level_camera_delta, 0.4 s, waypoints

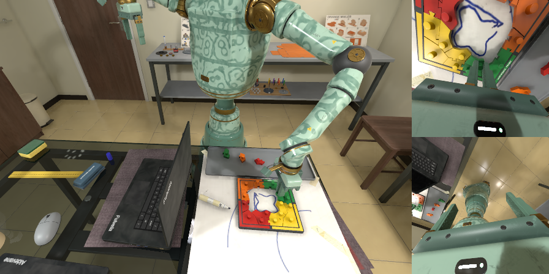R -290 183 873, 0 100 0, -65 0 76, 110. L 254 606 434, 0 100 -1, -7 1 100, 11. Base. Camera 1390, -2 63 78, 100 3 0

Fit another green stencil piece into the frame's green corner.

R500500500 L501507500500500500496 B500500500
